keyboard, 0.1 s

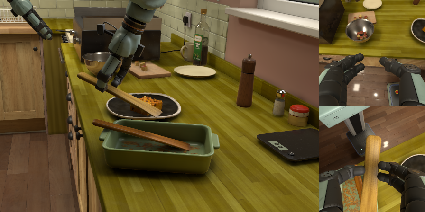R -136 312 1019, -40 91 8, 22 1 98, 29, tips 0 -28 159, 15 24 161, -15 25 159. L -446 266 1568, 57 79 24, 39 0 -92, 42, tips 0 33 177, 15 -31 178, -15 -32 178. Camera 471, 1 33 94, 100 -4 0

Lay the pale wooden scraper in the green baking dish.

R> d6 s24 q1 x15
